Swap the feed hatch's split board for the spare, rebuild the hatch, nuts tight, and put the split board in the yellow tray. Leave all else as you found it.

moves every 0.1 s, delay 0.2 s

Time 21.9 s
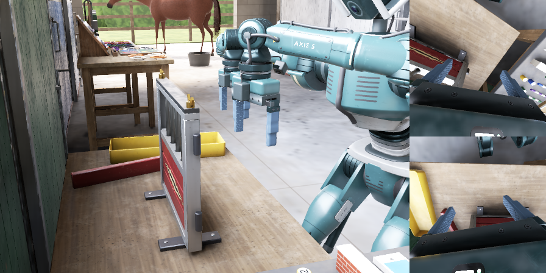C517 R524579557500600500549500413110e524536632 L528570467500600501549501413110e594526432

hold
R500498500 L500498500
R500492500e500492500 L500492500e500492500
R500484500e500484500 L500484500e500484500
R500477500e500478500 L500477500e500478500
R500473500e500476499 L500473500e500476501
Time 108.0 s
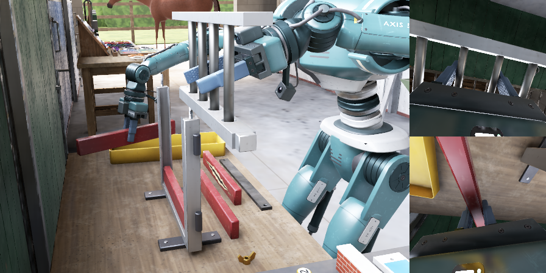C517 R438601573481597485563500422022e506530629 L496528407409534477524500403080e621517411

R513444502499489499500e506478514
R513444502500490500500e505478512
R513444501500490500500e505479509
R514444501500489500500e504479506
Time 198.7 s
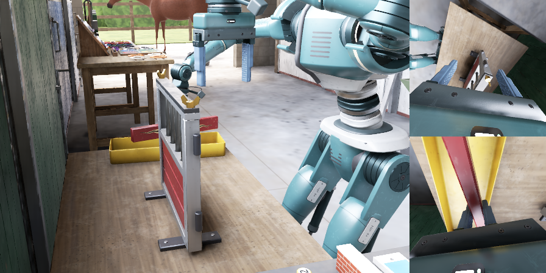C517 R472612623487599493545500411022e536524664 L511537454500600500411500455090e574502418

R477501520500517501500e489499493
R485500513500511501500
hold
hold
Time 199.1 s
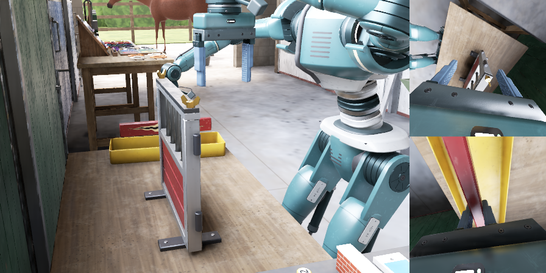C517 R462613631486599497521500402022e532525661 L511538454500600500411500455090e574502418

hold
hold
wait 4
R505514494500502499500
R509528488500503500500
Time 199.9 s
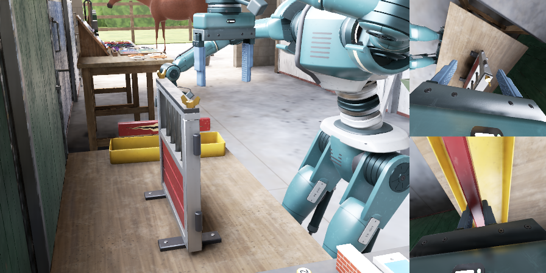C517 R461613632486599498520500402022e531525661 L511538454500600500411500455090e574503418

R507539490500502500500
R502539497
R501533500
R501522500
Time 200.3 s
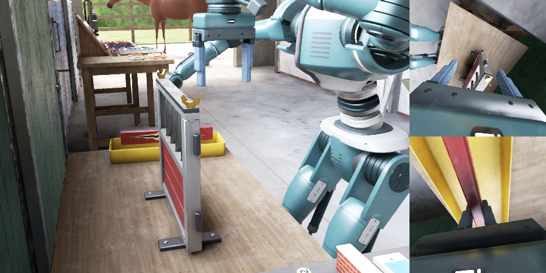C517 R464623629486599498517500401022e529528659 L511538454500600500411500455090e574503418

R500510500
hold
R500503500
hold
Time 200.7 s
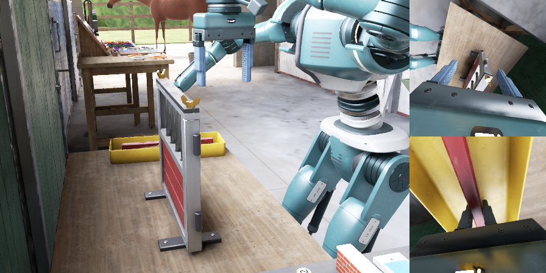C517 R464633629486599498517500401022e526533655 L511537454500600500411500455090e574502418

R500503500500500500514
hold
hold
hold
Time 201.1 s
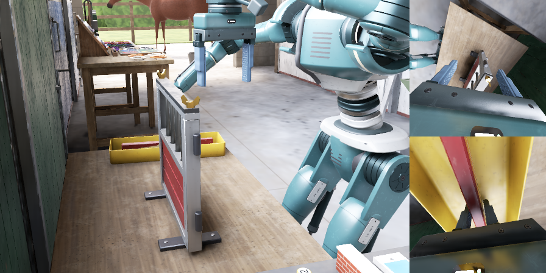C517 R464633628487599497517500401031e526533655 L511538454500600500411500455090e574503418

R500497500500500500509
R500485500
R500471500500500500512
R500463500
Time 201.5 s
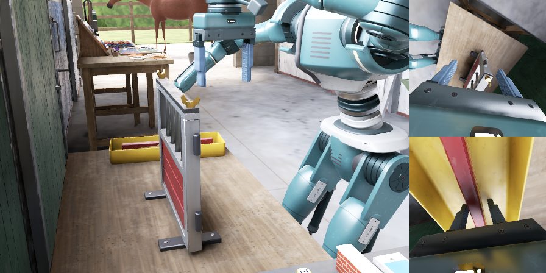C517 R464633628487599497517500401045e526533655 L511538454500600500411500455090e574503418

R500463500500500500520
R499463500
R500464500500500500525e508484508
R500463500e508486507
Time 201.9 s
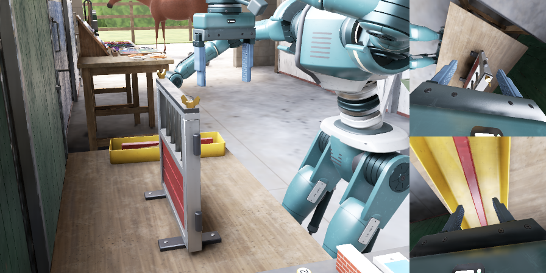C517 R464618629486599498517500401069e530528660 L511538454500600500411500455090e574503418

R500465500
R500479500
hold
R500500500
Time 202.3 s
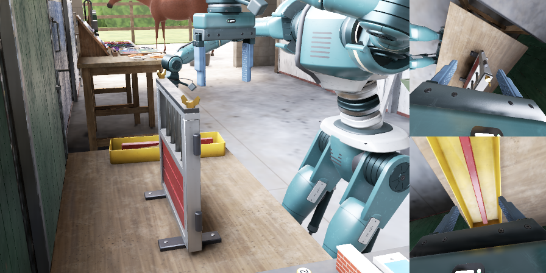C517 R464603629486599498517500401090e534523663 L511537454500600500411500455090e574502418

hold
hold
hold
hold
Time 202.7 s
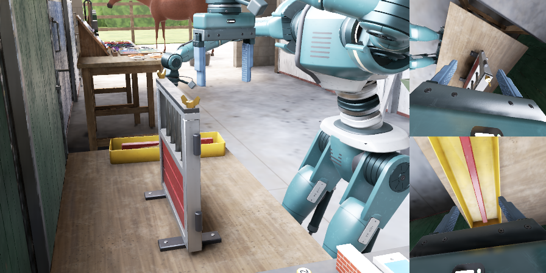C517 R464602629486599498517500401090e534522663 L511538454500600500411500455090e574502418

hold
hold
hold
hold
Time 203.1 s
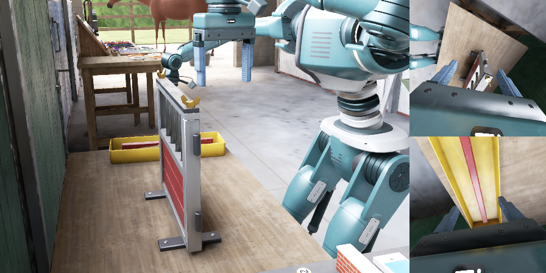C517 R464602629486599498517500401090e534522663 L511538454500600500411500455090e574502418

done
